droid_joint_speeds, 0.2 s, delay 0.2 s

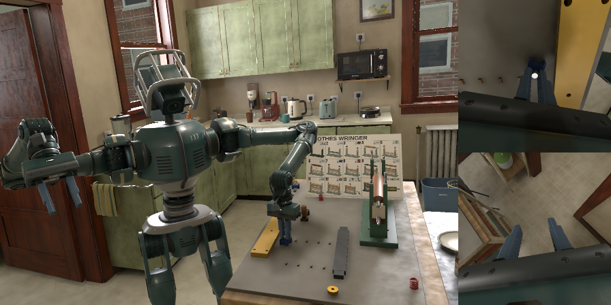R joints 108 72 -78 95 -88 79 10, 531 -386 387, 62 17 -76, 26 -97 0, 45. L joints 91 68 -115 124 -103 71 -3, 348 283 46, 0 0 -100, -87 -48 0, 12. Torso joints 488. Base. Camera 1396 -335 655, -90 37 -23, 40 91 -10

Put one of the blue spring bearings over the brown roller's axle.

[0.01, -0.01, 0.00, -0.02, 0.00, 0.02, 0.00, 0.59, 0.65, 0.20, 0.07, 0.04, 0.57, 0.44, -0.05, 0.91, -0.008, 0.000, 0.000, 0.00]
